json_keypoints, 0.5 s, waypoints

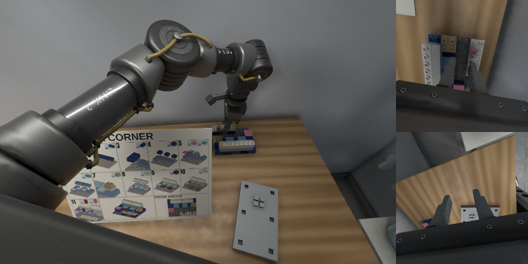R 420 -359 242, 0 0 -100, -97 -22 0, 42. L 601 38 91, -2 11 -99, 98 19 0, 25. Base. Head 15 52. Camera 123 20 644, 59 16 -79, 26 -97 0
{"right": {"points": [420.0, -359.1, 362.2, 450.1, -352.0, 242.1, 389.7, -365.9, 242.2]}, "left": {"points": [603.3, 24.8, 210.4, 623.5, 42.5, 91.3, 578.9, 33.7, 91.1]}, "base": [0.0, 0.0, 0.000], "head": [0.261, 0.907]}

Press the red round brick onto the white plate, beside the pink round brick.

{"right": {"points": [419.5, -359.9, 362.0, 449.8, -352.8, 242.0, 389.3, -366.6, 242.0]}, "left": {"points": [510.6, -40.3, 262.4, 535.2, -37.6, 142.8, 491.3, -25.7, 142.7]}, "base": [0.0, 0.0, -0.001]}
